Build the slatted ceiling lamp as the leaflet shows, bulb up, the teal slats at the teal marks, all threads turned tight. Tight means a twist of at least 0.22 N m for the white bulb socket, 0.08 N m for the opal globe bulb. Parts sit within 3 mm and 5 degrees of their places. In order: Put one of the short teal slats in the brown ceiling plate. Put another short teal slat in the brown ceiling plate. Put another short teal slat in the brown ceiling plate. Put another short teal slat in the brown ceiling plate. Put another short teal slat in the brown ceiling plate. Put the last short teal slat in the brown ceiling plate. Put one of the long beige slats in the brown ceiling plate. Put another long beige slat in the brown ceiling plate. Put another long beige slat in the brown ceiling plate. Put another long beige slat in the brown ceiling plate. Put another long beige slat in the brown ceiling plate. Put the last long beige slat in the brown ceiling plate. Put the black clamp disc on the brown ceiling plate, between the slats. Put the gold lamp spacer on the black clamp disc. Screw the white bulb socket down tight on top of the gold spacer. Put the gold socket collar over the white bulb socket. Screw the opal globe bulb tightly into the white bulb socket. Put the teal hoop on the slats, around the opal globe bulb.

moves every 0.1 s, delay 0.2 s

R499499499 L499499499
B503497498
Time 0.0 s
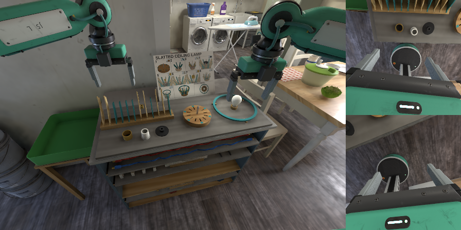C543 R565567343500600500600500509110e642526293 L452563361500600501600500509110e384522299 E495542

B511491492
B522482485
L504501502 B532473478
B540466473
B545461469
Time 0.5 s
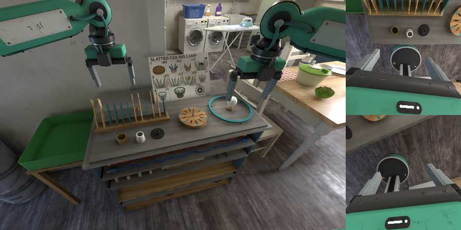C542 R565566344501600500600499509110e641526295 L452563362500600501600500509110e384522298 E495542

R502499497 B547459468
B546460468
B543463470
B537469474
B528476481
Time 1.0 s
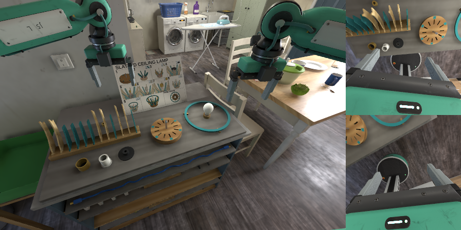C543 R565567342500600500600500509110e639526292 L452563360500600500600500509110e381522295 E495542

B517485488
hold
hold
hold
hold
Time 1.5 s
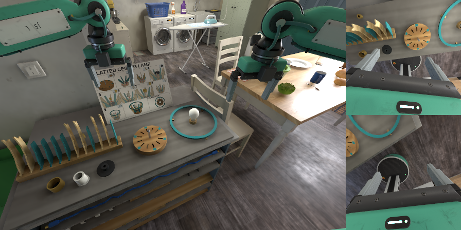C543 R564567342500600500600500509110e641525292 L452563360499600500600501509110e382522298 E495542

hold
hold
hold
hold
hold
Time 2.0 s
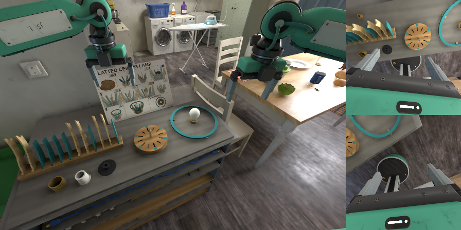C543 R565567343500600500600500508110e642526293 L452564361499600500600501509110e384522299 E495542

hold
hold
E510500
E533500
E559500
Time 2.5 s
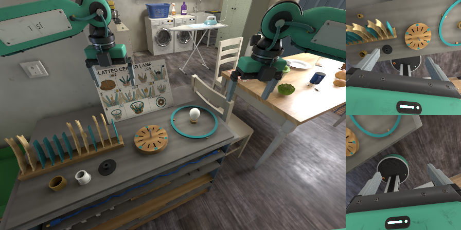C543 R565567343500600500600500508110e642526293 L452563361500600500600500508110e384522299 E495542

E573500
E564500
hold
hold
hold
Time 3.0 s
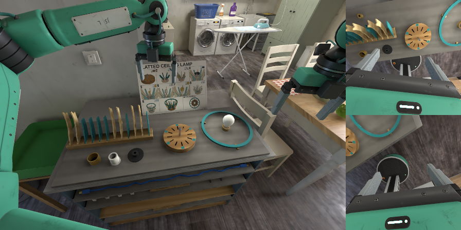C543 R595567320500600500598500480110e655526251 L493563370500600500598500480110e410522331 E512542

hold
hold
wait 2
L495525501499498500460
L490551505496495501460
L479563513492490501460
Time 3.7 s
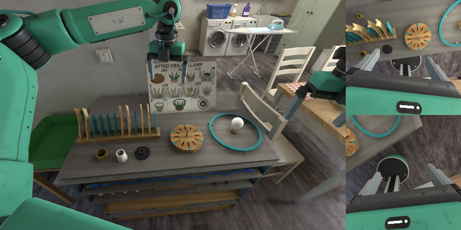C543 R599567317500600500597500476110e656526245 L498563370500600500597500476110e414522334 E514542

L471560520488485501460e491530505
L467552522487483501460
L469541520487483500460
L477526514491487500460
L486514508495493500472
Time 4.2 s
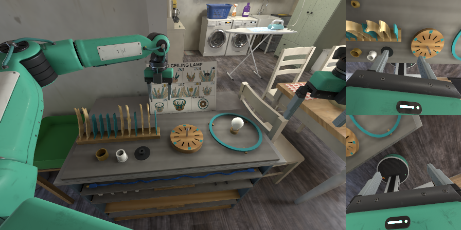C543 R599567317500600500597500476110e656526245 L488592378499599484600500496067e409536337 E514542

L495505503498497500500
hold
hold
hold
hold
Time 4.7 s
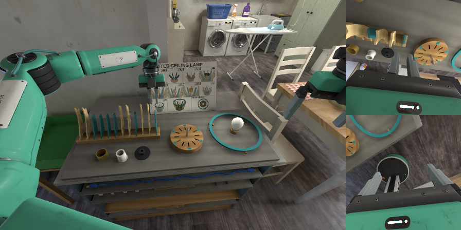C543 R599567317500600500597500476110e656526245 L481601383503597474600500509017e408542337 E514542

hold
hold
hold
L499498498
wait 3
L499503498
L499508498
L499519498
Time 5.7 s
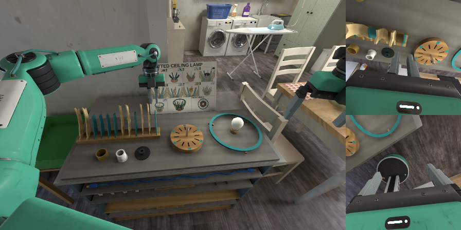C543 R599567317500600500597500476110e656526245 L481600382502597475600500509017e407542337 E514542

L499529499500500499500
L499537499
L498537499
L499530498
L499519499e504508502
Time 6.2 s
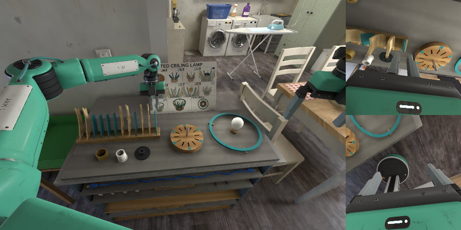C543 R599567317500600500597500476110e656526245 L481612382503597474600499509017e407548338 E514542

L500508499e506502503
L500502499
hold
hold
L499499499500500500483
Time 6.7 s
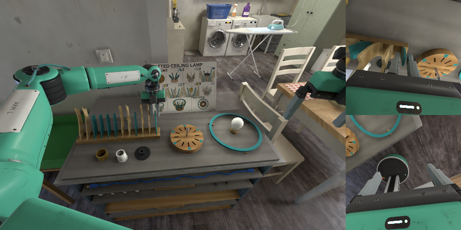C543 R599567317500600500597500476110e656526245 L481622382503597475600499509017e408552338 E514542

hold
hold
hold
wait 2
L500499499
hold
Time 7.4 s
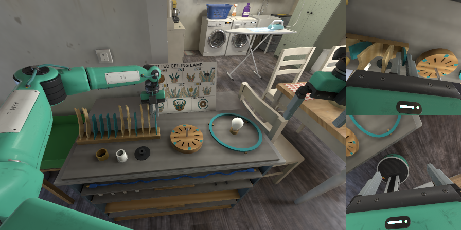C543 R599567317500600500597500476110e656526245 L480622382503597474600499509004e408552338 E514542

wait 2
L499499499
L499498499
L499495499
L499489498
L500482499
L502472500
L507466500
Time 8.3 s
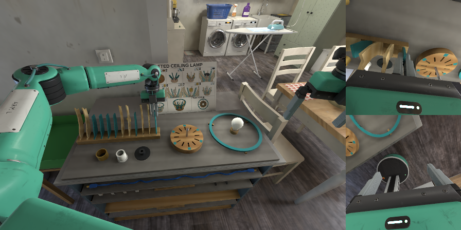C543 R599567317500600500597500476110e656526245 L480620382503597474600499509004e407551338 E514542

L521474501499499501500
L536487502
L551497504e549498514
L559499505
L559499505
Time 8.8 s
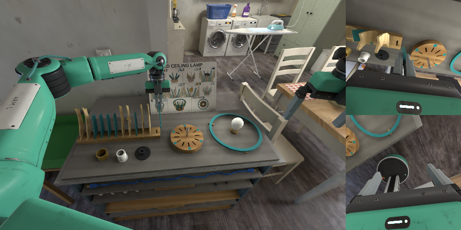C543 R599567317500600500597500476110e656526246 L489608383503596474600500510004e415546340 E514542

L551499504
L535499502
L519499500
L507500500
hold
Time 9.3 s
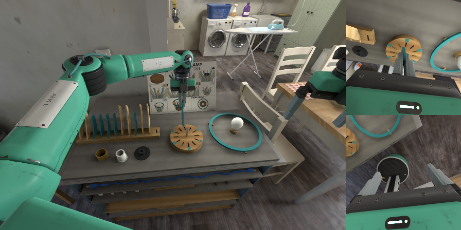C543 R599567317500600500597500476110e656526245 L516608386502596473600501510004e440547345 E514542

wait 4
L498499499
hold
L498499499
hold
hold
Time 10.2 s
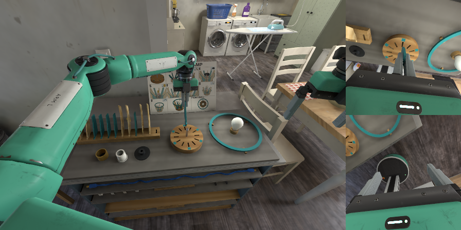C543 R599567317500600500597500476110e656526245 L518608386502596474599500510004e442547345 E514542

hold
L499504500
L499509500500501500500
L498512500
L498512500
L499511500
L499510499
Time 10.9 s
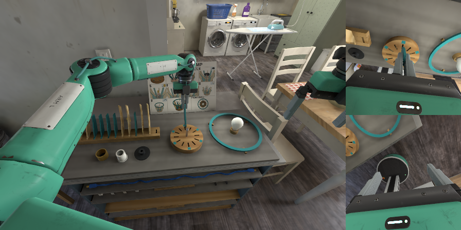C543 R599567317500600500597500476110e656526245 L518612387502596474600500509004e442549345 E514542

L499512499
L499514499
L499514499
L498511499
L498506499
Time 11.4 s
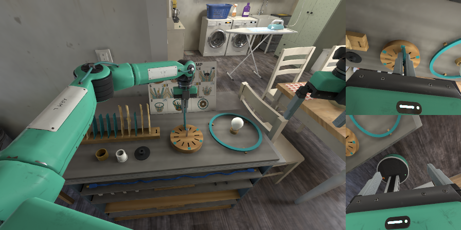C543 R599567317500600500597500476110e656526245 L518619387502596473600500509004e443553345 E514542

hold
hold
hold
L499502499500500500513
hold
hold
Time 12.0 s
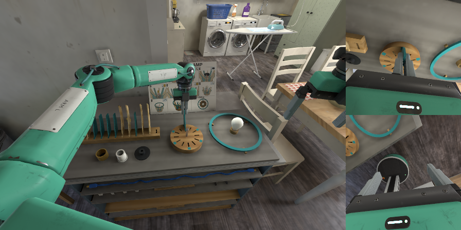C543 R599567317500600500597500476110e656526245 L518621387502596473600500509004e443554345 E514542

hold
L499497499
hold
L499494499
L499488499
